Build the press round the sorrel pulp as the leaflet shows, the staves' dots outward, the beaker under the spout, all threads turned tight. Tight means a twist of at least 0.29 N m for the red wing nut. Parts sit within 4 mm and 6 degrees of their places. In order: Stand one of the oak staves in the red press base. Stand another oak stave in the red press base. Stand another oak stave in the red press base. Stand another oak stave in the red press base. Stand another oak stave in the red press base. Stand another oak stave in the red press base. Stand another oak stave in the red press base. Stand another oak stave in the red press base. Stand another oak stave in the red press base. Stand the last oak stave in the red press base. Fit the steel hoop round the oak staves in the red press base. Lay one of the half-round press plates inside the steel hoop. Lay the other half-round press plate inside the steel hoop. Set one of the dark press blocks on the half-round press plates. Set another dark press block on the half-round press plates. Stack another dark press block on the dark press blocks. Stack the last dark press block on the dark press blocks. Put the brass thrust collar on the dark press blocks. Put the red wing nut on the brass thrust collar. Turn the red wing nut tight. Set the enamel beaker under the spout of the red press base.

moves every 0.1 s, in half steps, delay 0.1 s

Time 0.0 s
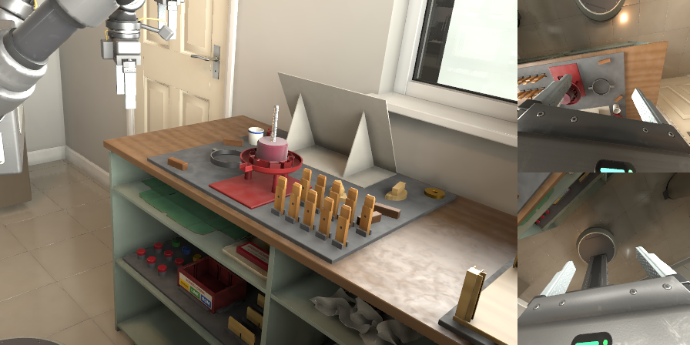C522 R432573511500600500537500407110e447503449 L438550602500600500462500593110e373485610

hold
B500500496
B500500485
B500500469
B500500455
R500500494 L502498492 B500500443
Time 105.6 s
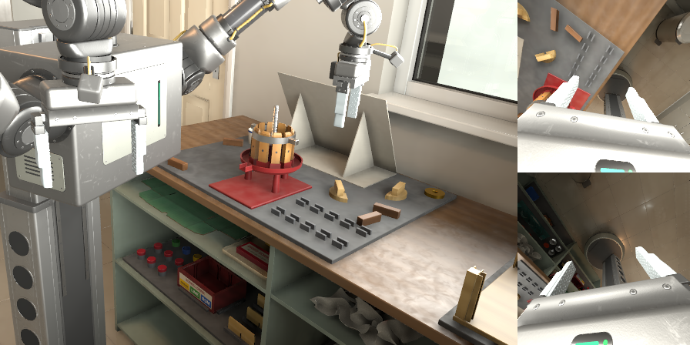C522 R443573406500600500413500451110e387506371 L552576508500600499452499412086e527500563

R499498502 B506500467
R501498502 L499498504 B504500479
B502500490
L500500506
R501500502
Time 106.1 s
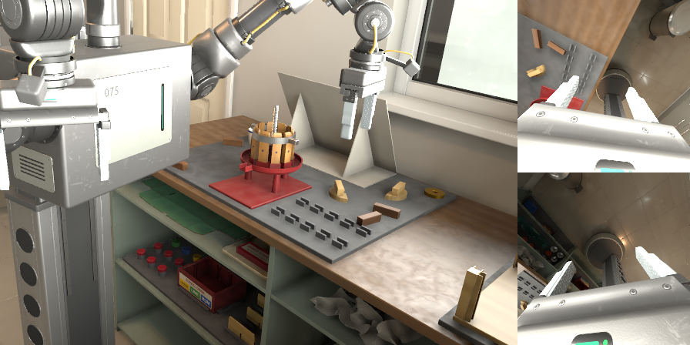C522 R436573402500600500409500460110e379506373 L553576494500600499444499417086e532500554

hold
hold
L501500498
hold
hold
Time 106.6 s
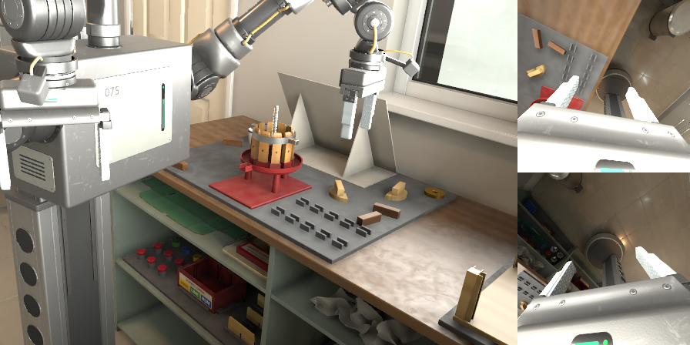C522 R436573402500600500409500459110e379506373 L553576495500600499444499417086e532500555

L511508520
L525518541
L542536567
L553552587
L557562596
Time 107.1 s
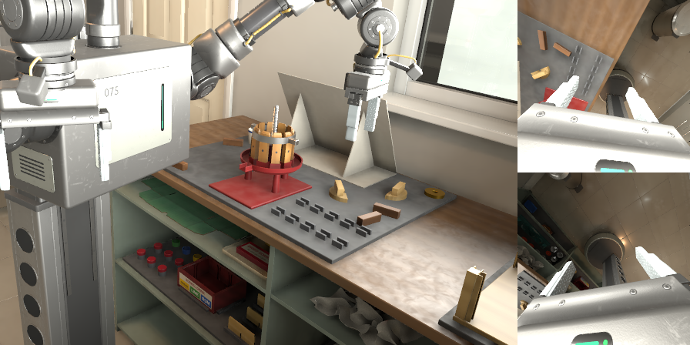C522 R436573402500600500409500459110e379506373 L559582505500600499444499417086e536506566

L559562597e519540568
L559562597e515540563
L559562595e511542560
L560562598
L560562598
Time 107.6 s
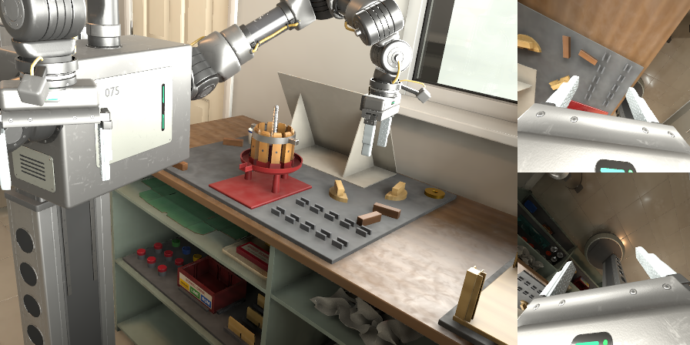C522 R436573402500600500409500459110e379506373 L575599531499600499444499417086e540518583

L560564598e514558550
L560564598e514558544
L559562597e514560538
L559562595e512558531
L561562596e514562523
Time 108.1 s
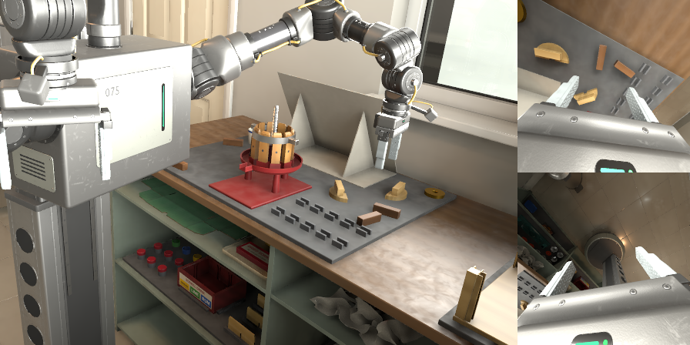C522 R436573402500600500409500459110e379506373 L589614555499600499444499417086e543530592

L563562596e515560513
L559562595502500499500e516560503
L555558588e517558493
L541550565e516550488
L525542537
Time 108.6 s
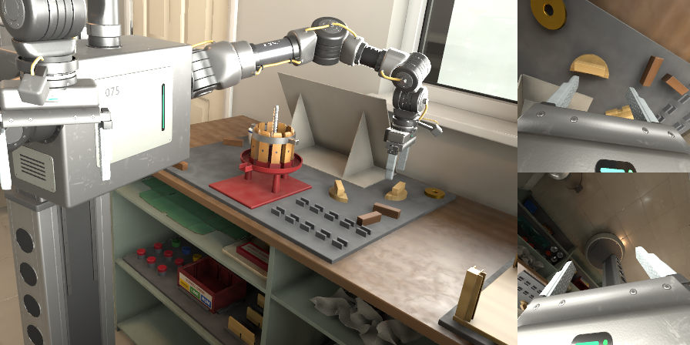C522 R436573402500600500409500459110e379506373 L605631581499600500444499417086e547546594

L511526512
L504514501
hold
L500502500
hold
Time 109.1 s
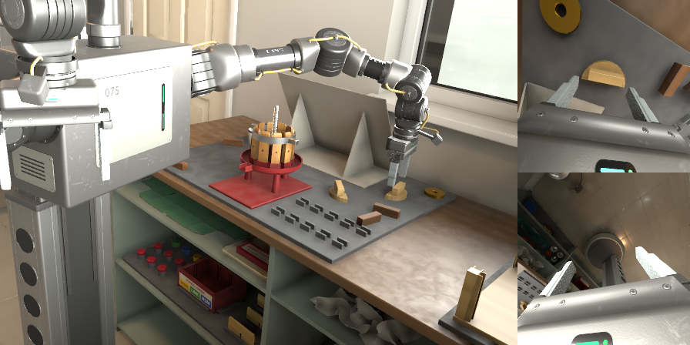C522 R436573402500600500409500459110e379506373 L608638585500600500444500417086e549551593

hold
L499518498
L497534497e498526512
L496528499e498524512
L499512502500500500460
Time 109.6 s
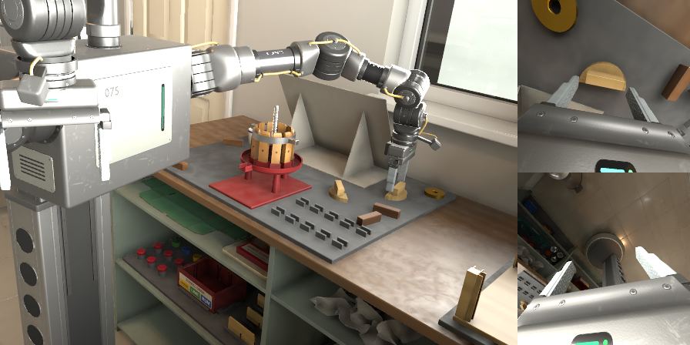C522 R436573402500600500409500459110e379506373 L607642585500600500444500417086e549554593

L500502500500500500460
L499500498500500500460
L501498498501500498460
L500500500500500500460
L499500502498500499490
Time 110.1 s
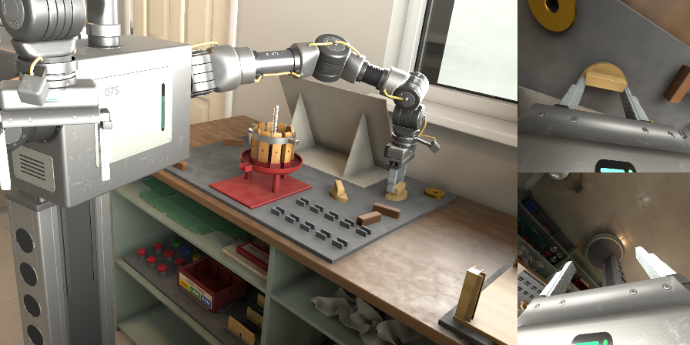C522 R436573402500600500409500459110e379506373 L607643585500600500444501417063e549555594

L498494499500500500490
L492472491500504500490
L484446478501512502500
L459428454503530503500
L440418430505544506500
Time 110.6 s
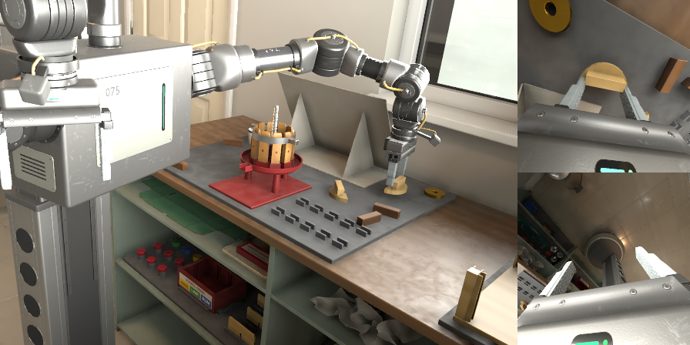C522 R436573402500600500409500459110e379506373 L603634580499600501435500424063e547549596

L428416420507552506500e485440502
L427416415507554506500e486426485
L427416415507554506500e485416473
L427414417507554506500e482408461
L427414417509554505500e479408452
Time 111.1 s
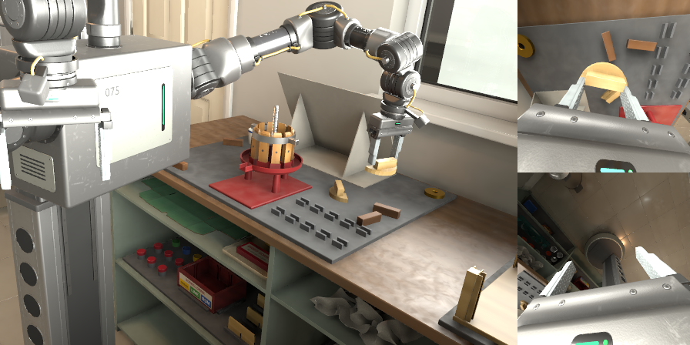C522 R436573402500600500409500459110e379506373 L587613560498600507409501459063e543534595

L425416417509554505500e474408442
L427418417507554504500e468408438
L429416416508554502500e459406434
L429414416508554500500e456414430
L429416416508554500500e456426432
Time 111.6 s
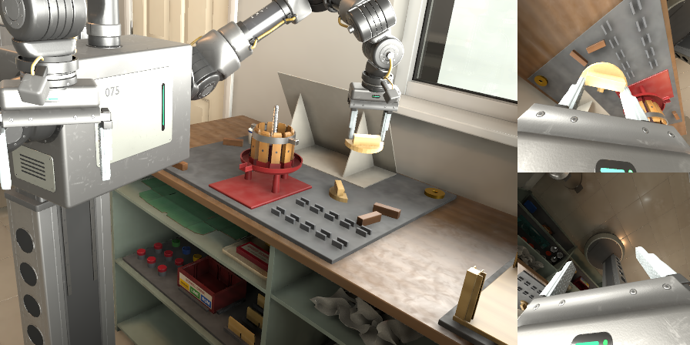C522 R436573402500600500409500459110e380506373 L566589536503599516401501513063e533505577

L429416416508554500500e451432433
L434420420506550500500e435426430
L445432431506542500500e434436441
L459450448504532499500e451458456
L478474470502518501500
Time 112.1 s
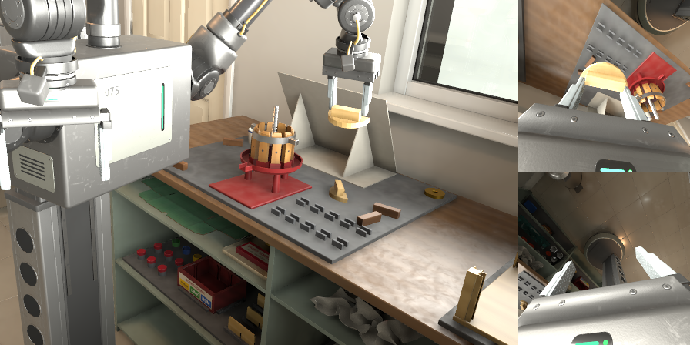C522 R436573402500600500409500459110e380506373 L551571519512597520413500550063e520490563

hold
hold
hold
hold
B500500506
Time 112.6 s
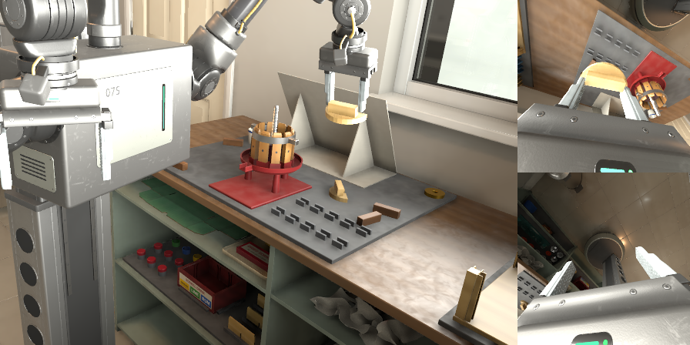C522 R436573402500600500409500459110e379506373 L550569516512597519416500554063e517488560

B500500516
B500500528
B500500540
R503498503 L501500504 B500500550
L499500504 B500500559
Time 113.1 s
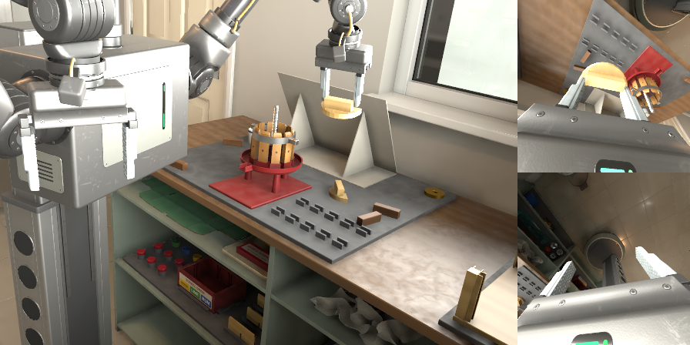C522 R449573406500600500414500449110e395506370 L548569532510597521410500544063e511488572

B500500566
R501500502 L499500502 B500500572
R501500502 B500500576
B500500579
B500500578
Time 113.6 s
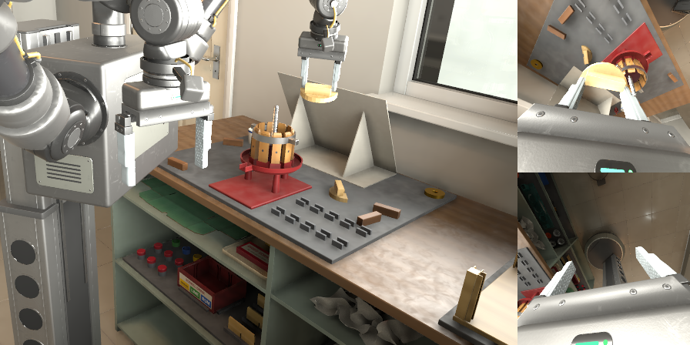C522 R473573417500600500428500430110e426505369 L539569563505597522402500521063e495488591

B500500578
L498498499 B500500574
B500500570
B500500563
B500500556
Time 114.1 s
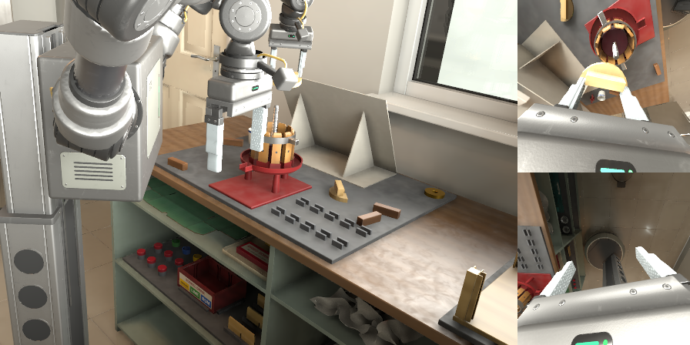C522 R496573437500600500451500413110e464505378 L519569596499597523400500494063e469488611

B500500545
R499500498 L501498498 B500500535
B500500523
R499500496 L501500496 B500500512
L501500496
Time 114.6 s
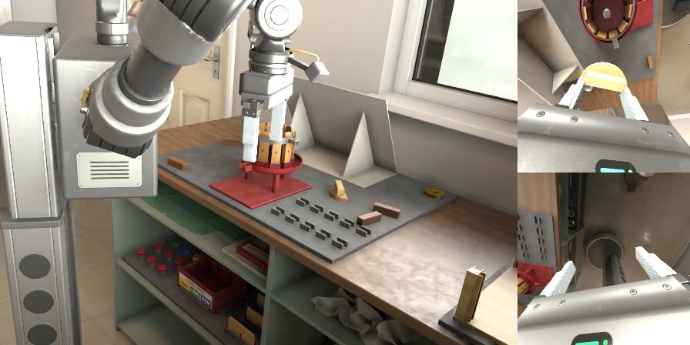C522 R505573449500600500463500407110e485506388 L506569610495597522402500480063e452488618

hold
hold
hold
L501498498500504500500
L505490485502520501500
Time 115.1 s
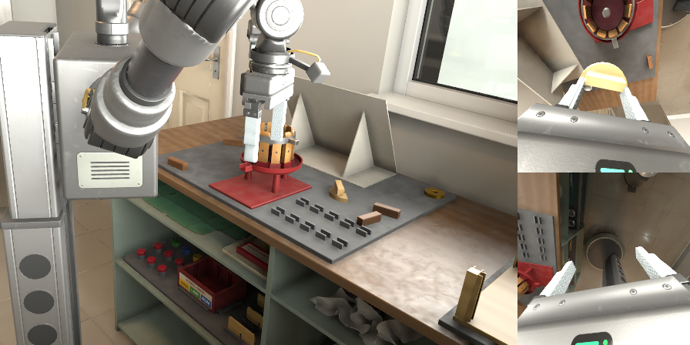C522 R505573449500600500463500407110e485506388 L506569609496597523402500481063e452488618

L508482467506538500500
L512474445511562499500
L517470430513580498500
L521474423511586497500
L521490423510586495500
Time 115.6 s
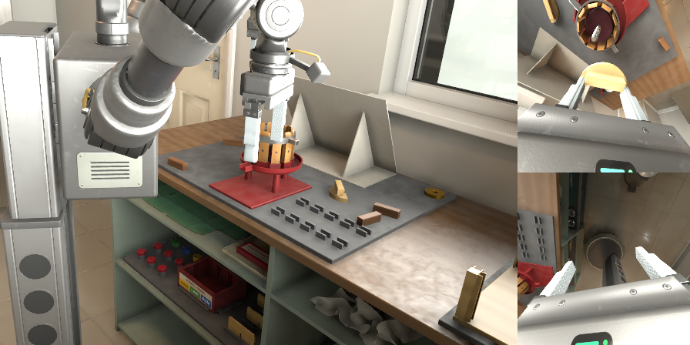C522 R505573449500600500463500407110e485506388 L510562594512595529408500539063e450483608

L517536438508572494500e520512508
L513584456506552495500
L509618478501528498500
L504628493
L500608500e566544501
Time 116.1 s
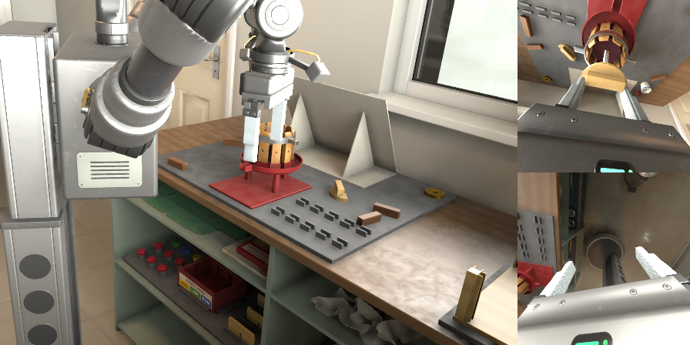C522 R505573449500600500463500407110e485506388 L513581584527593526431500572063e459487610

L498578499500500500500
L496546501
L496522501
L500506500
hold
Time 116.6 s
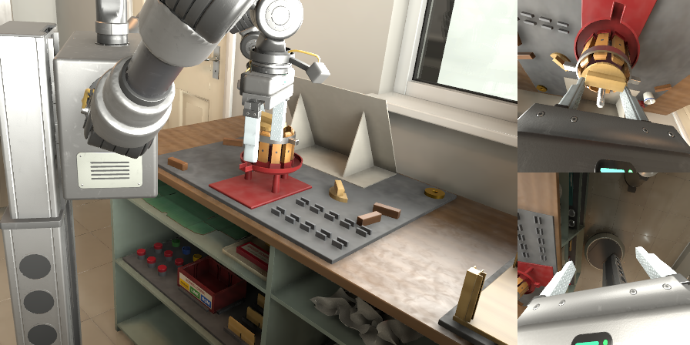C522 R505573449500600500463500407110e485506388 L513597584527593526431500572063e471496610

L500500500
L498500499
hold
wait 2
L500504500
L500508500
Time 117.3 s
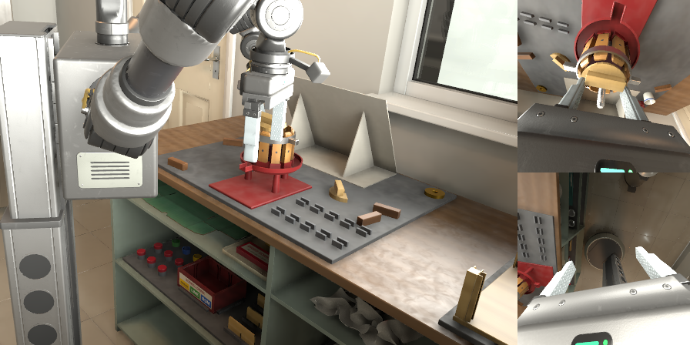C522 R505573449500600500463500407110e485506388 L513597584527593526431500572063e471496610

L500512500498500501500
L499512502
L499512502
L499512502499502502500
L500510500
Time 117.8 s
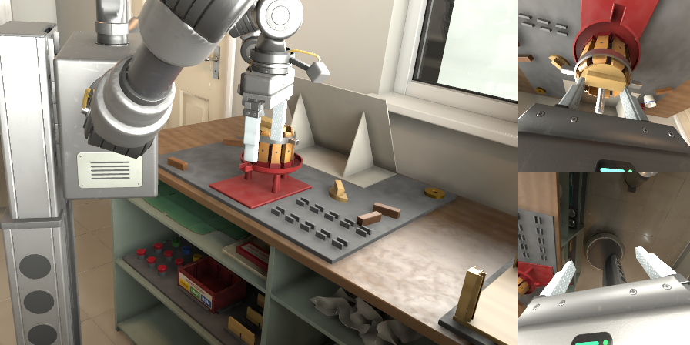C522 R505573449500600500463500407110e485506388 L513600584526593525431500572063e473498611

L500510500498500501500
L501508502492500506500
L503506503485500514500
L503504505482500520500
L503502505482500520500
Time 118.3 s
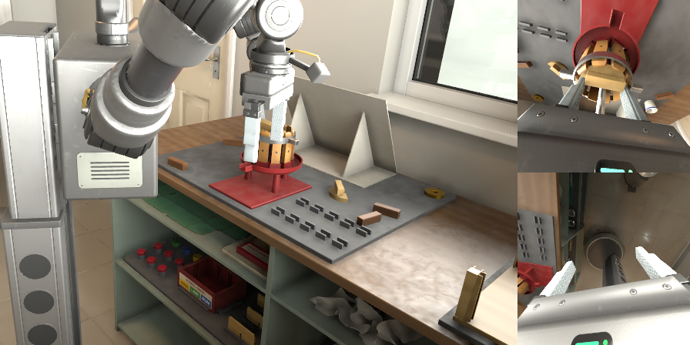C522 R505573449500600500463500407110e485506388 L514602585517597515431500573063e473502618

L503502505482500520500
L504504501484500518500
L502508501488500513500
L500510500491500508500e502508509
L500510500494500507500
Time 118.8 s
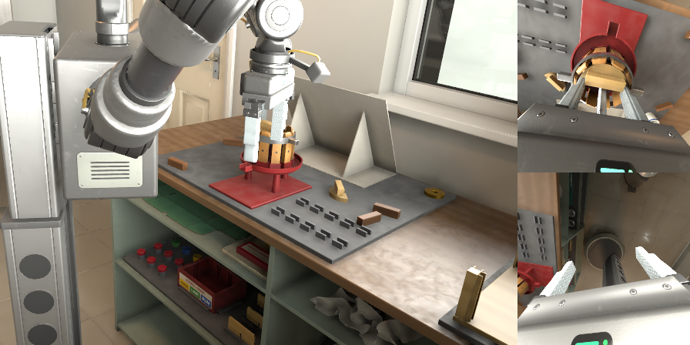C522 R505573449500600500463500407110e485506388 L514604585503600502431500573063e473507625

L500510500494500507500
L500510500
L500512500
L500512500
L500510500
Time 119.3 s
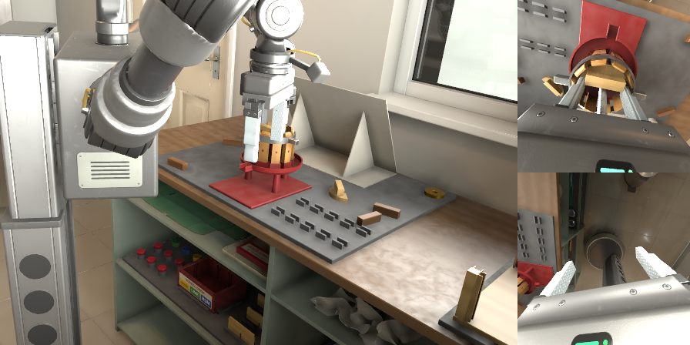C522 R505573449500600500463500407110e485506388 L515607585500600500431500573063e474509626

L500510500
L500512500
L500512500
hold
hold
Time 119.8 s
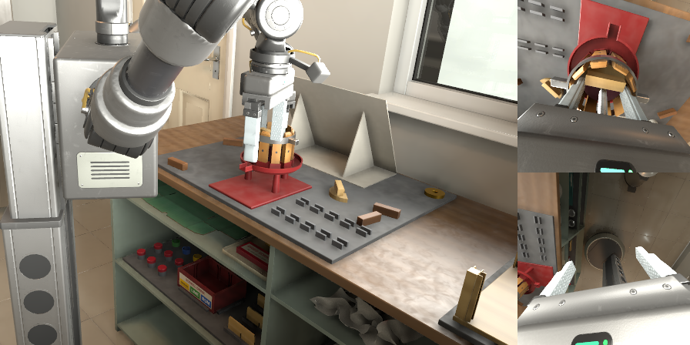C522 R505573449500600500463500407110e485506388 L515609585500600500431500573063e476511626

L500500500
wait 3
L500500500500500500510
L500500500500500500505
hold
hold
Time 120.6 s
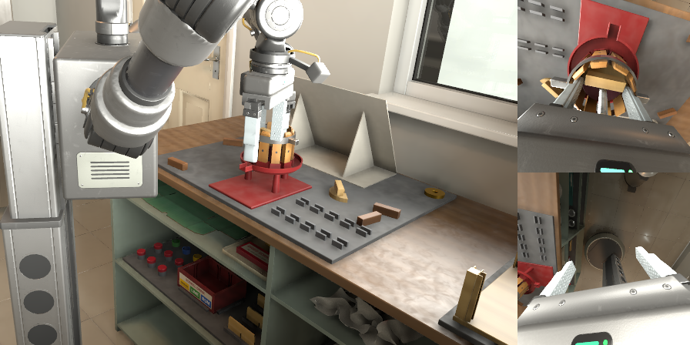C522 R505573449500600500463500407110e485506388 L515609585500600500431500573068e476511626

L500488500
L499460502
L499424502500498500500
L502394499500490500500
L509390498500470500518
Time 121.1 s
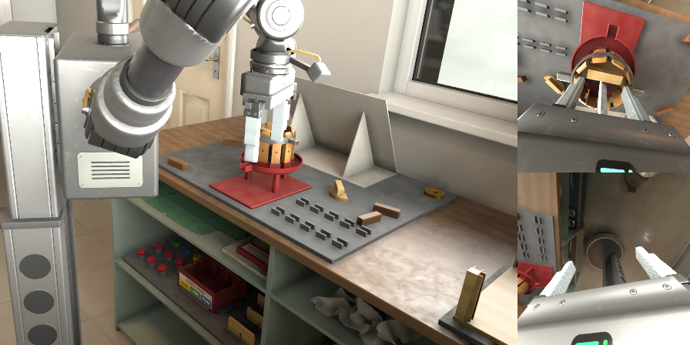C522 R505573449500600500463500407110e485506388 L515598586500600500430500572068e469503625

L518424495500440500500e480466475
L528462496500418500500
L535492496499410502500
L535506496499408502500
L533514495500408500500
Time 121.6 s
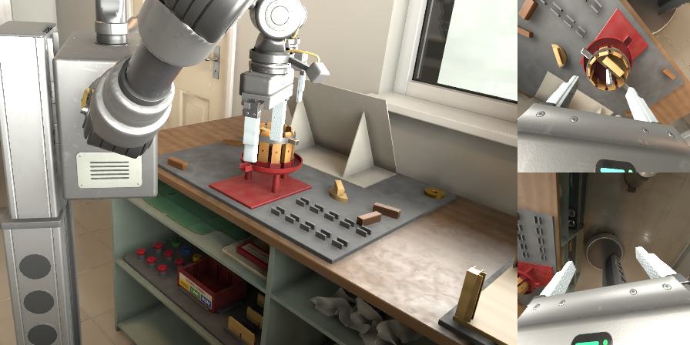C522 R505573449500600500463500407110e485506388 L521584584500600500401500515086e471501620

L528518496501408498500
L528520496501408498500
L531522495500408500500e531522488
L533524495500410500500
L533524495500408500500
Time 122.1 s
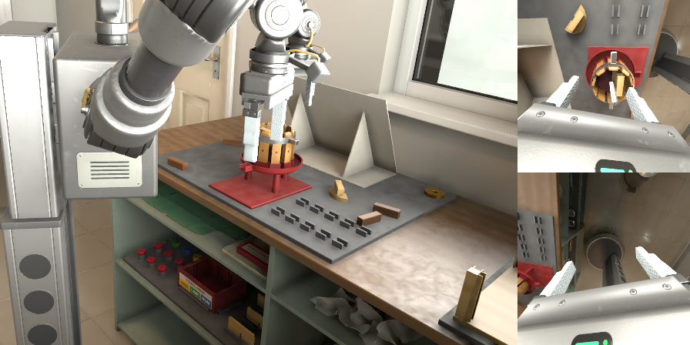C522 R505573449500600500463500407110e485506388 L529589583500600500424500435086e479508618

L531524495500408500500e528526490
L530524497500408500500e522514482
L530524497501408498500e522516484
L531522495501408498500e527526487
L531522495500408500500e527528487
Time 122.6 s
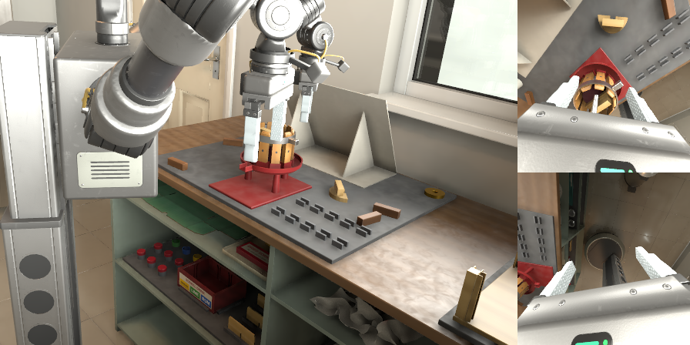C522 R505573449500600500463500407110e485506388 L538596582500600500500500400086e487514614

L531524495500408500500e522518482
L531524495500410500500e522520482
L531524495500408500500e524528484
L531524495501408498500e520522481
L533524495501408498500e520522481
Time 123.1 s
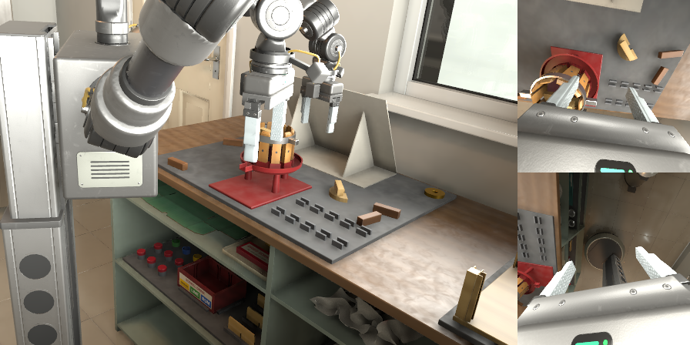C522 R505573449500600500463500407110e485506388 L546601581500600500570500428086e492519610

L531522495500408500500e523528480
L530524497500406500500e521526477
L530524497500408500500e520526477
L532522497500408500500e520526477
L531524495501408498500e520526475
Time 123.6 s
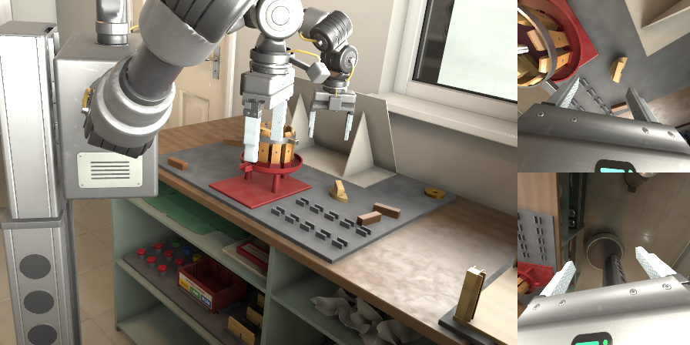C522 R505573449500600500463500407110e485506388 L555608580500600500599500516086e499527603

L531524495501410498500e520530475
L531526495500408500500e517528470
L533528495500408500500
L531532495500408500500e520540468
L529546494501412498500e519544472
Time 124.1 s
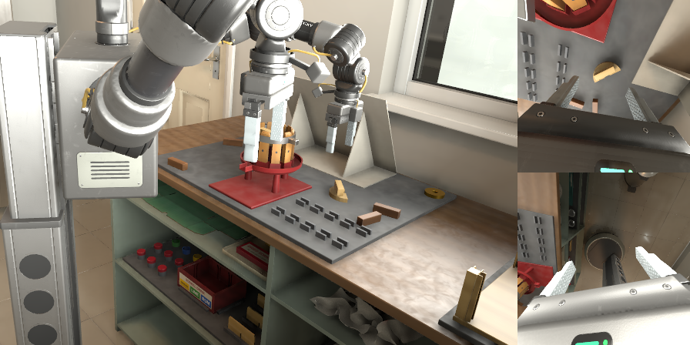C522 R505573449500600500463500407110e485506388 L563616578500600500553500585086e505536594

L528568496501420498500
L521582498500438500500
L511580499498468499500
L504562501
L499536502501500498500
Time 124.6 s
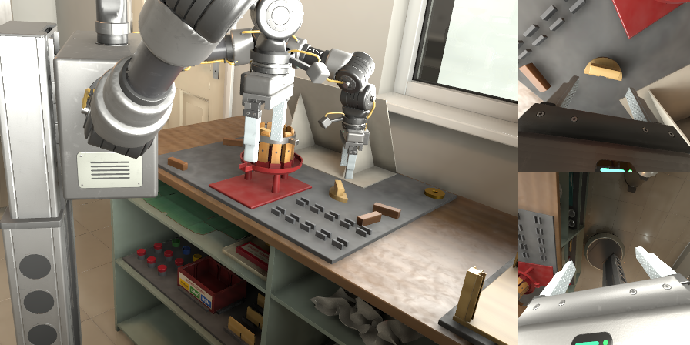C522 R505573449500600500463500407110e485506388 L569634577500600500501500600086e509552590

L500516500
hold
hold
hold
hold
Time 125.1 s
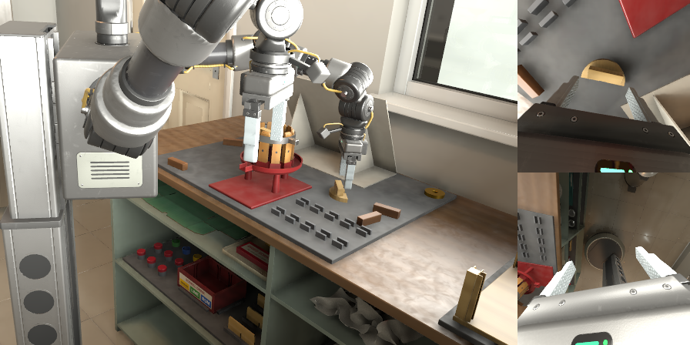C522 R505573449500600500463500407110e485506388 L569638577500600500502500600086e509554590

L498518501
L496536499499500502500
L496532499
L501512498500500500460
L501502498500500500460
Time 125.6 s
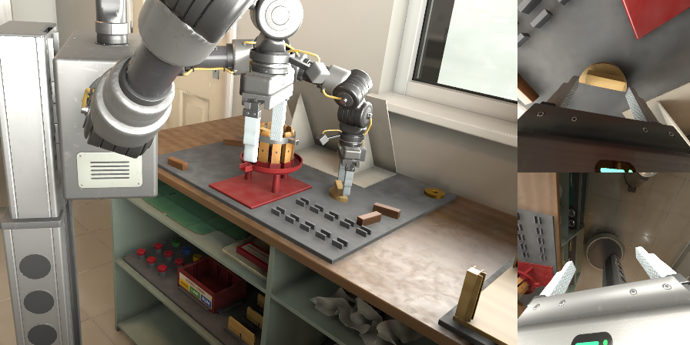C522 R505573449500600500463500407110e485506388 L568643577500600500502500600086e510557590

L498500499500500500460
L498500499500500500460
L500500500500500500460
L500500500500500500490
L500496500498502499490
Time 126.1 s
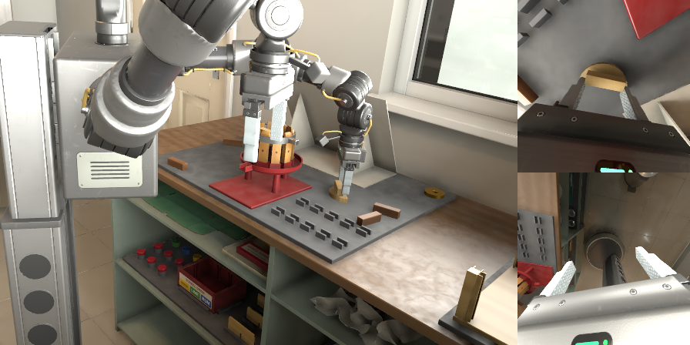C522 R505573449500600500463500407110e485506388 L568643577500600500502500600063e510557589

L495474503499508498490
L488446505499518496500
L472420510498542493500e474418567
L454406515497568491500
L442398518495580488500
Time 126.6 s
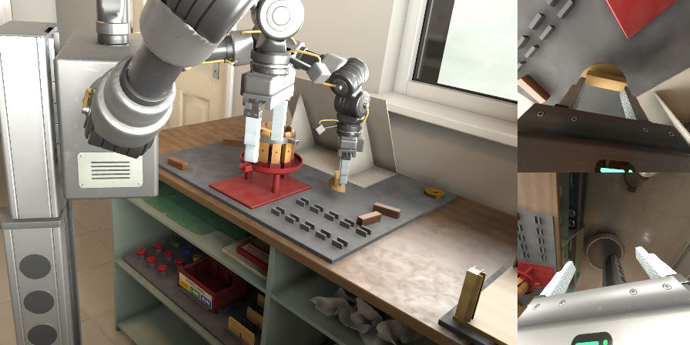C522 R505573449500600500463500407110e485506388 L566633578503600499518500598063e507547598

L440398518493584488500
L441400516490586491500
L440398513490588493500
L440400513489586495500e431428548
L437398515487584496500e433430536
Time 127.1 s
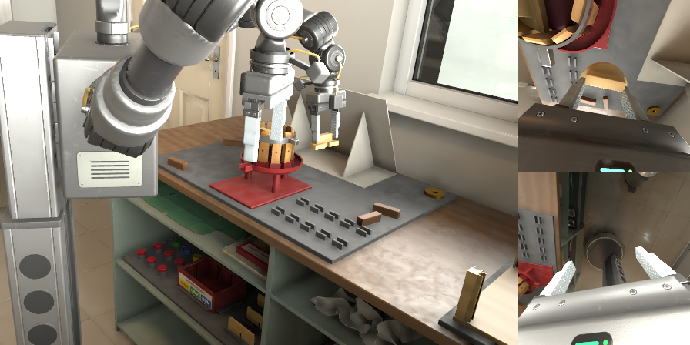C522 R505573449500600500463500407110e485506388 L550606582509599487582500558063e490525621

L435396516486586498500e437436523
L437398516485586500500e444438506
L437398516485586502500e451432483
L435400516486586504500
L433408515488586507500
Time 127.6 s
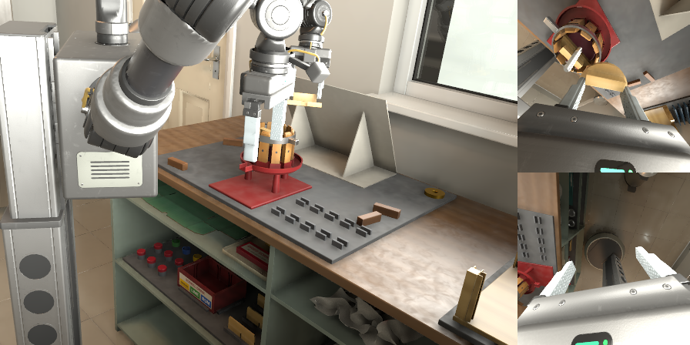C522 R505573449500600500463500407110e485506388 L532577587493596472597500475063e471503623

L437430516489582507500
L454500513492560506500e499480468
L472574508494536505500e522536530
L489616509497518503500e537574565
L500618508
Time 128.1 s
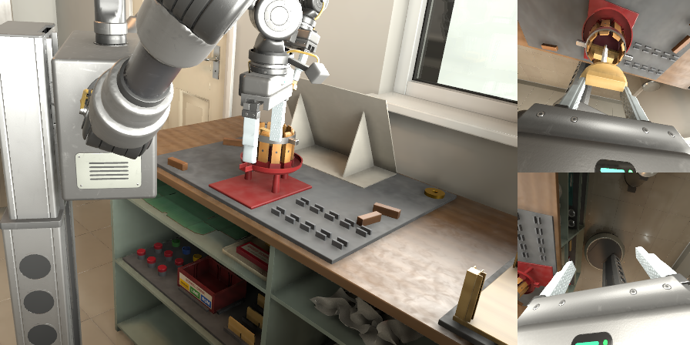C522 R505573448500600501463501407110e485506388 L519573589474593474571500429063e471499618

L499596502
L499566496
L497536495
L499518498
hold
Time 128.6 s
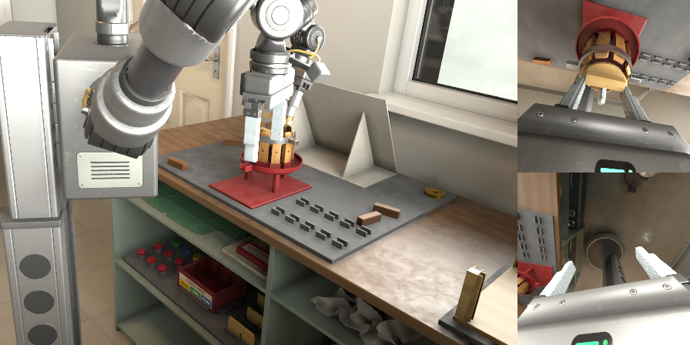C522 R505573449500600500463500407110e485506388 L519596590473593474569500427063e477514629

hold
hold
hold
hold
hold
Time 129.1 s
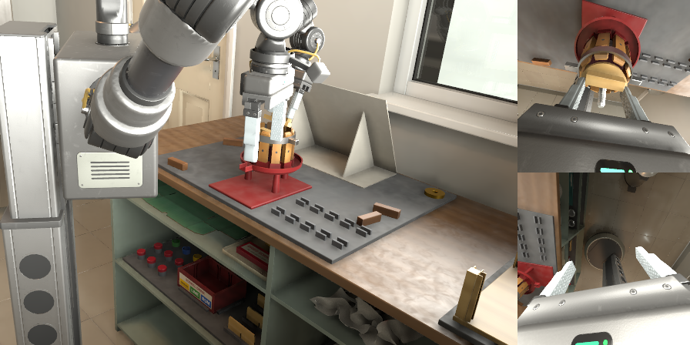C522 R505573449500600500463500407110e485506388 L519596590473593474569500428063e477514629

L499502502
L500508500
L500510500
L501510498502500499500
L498512499
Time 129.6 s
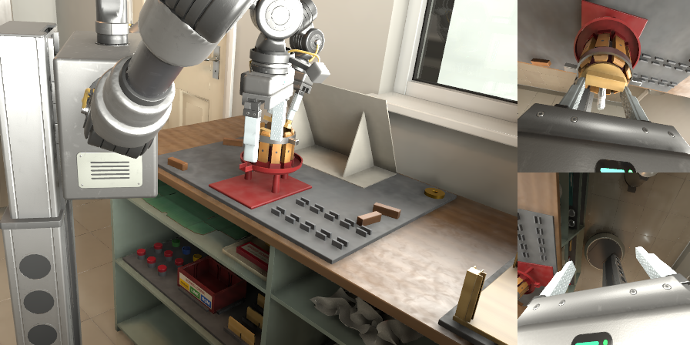C522 R505573449500600500463500407110e485506388 L519598590473593474569500428063e478515629

L498512499
L500512500501500498500
L500510500
L498510499503498497500
L497508497509498490500
